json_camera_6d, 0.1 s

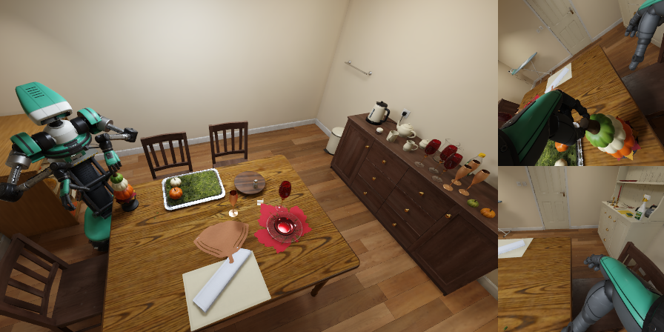R -975 192 1315, 54 64 55, -5 68 -73, 96, tips 15 -23 117, 21 117 118, 4 117 119, -13 118 115, -28 115 95. L -867 38 1456, -4 73 68, -55 -58 60, 0, tips 6 -35 124, 26 -54 126, 7 -44 69, -10 -41 62, -21 -41 56. Base. Camera 1414, 5 -73 -68
{"right": {"position": [-0.975, 0.192, 1.315], "rotation": [0.841, -0.369, -0.394, -0.047, 0.677, -0.734], "gripper": 0.096, "thumb": [0.015, -0.023, 0.117], "index": [0.021, 0.117, 0.118], "middle": [0.004, 0.117, 0.119], "ring": [-0.013, 0.118, 0.115], "little": [-0.028, 0.115, 0.095]}, "left": {"position": [-0.867, 0.038, 1.456], "rotation": [-0.834, 0.346, -0.430, -0.550, -0.583, 0.598], "gripper": 0.000, "thumb": [0.006, -0.035, 0.124], "index": [0.026, -0.054, 0.126], "middle": [0.007, -0.044, 0.069], "ring": [-0.010, -0.041, 0.062], "little": [-0.021, -0.041, 0.056]}, "base": [0.000, 0.000, 0.000]}

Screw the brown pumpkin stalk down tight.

{"right": {"position": [-0.976, 0.192, 1.315], "rotation": [0.841, -0.370, -0.395, -0.047, 0.677, -0.735], "gripper": 0.096, "thumb": [0.015, -0.023, 0.117], "index": [0.021, 0.117, 0.117], "middle": [0.004, 0.117, 0.119], "ring": [-0.013, 0.118, 0.115], "little": [-0.028, 0.115, 0.095]}, "left": {"position": [-0.870, 0.037, 1.456], "rotation": [-0.837, 0.343, -0.427, -0.546, -0.586, 0.599], "gripper": 0.000, "thumb": [0.002, -0.033, 0.123], "index": [0.029, -0.053, 0.124], "middle": [0.007, -0.044, 0.068], "ring": [-0.010, -0.041, 0.061], "little": [-0.021, -0.041, 0.056]}, "base": [0.000, 0.000, 0.000]}
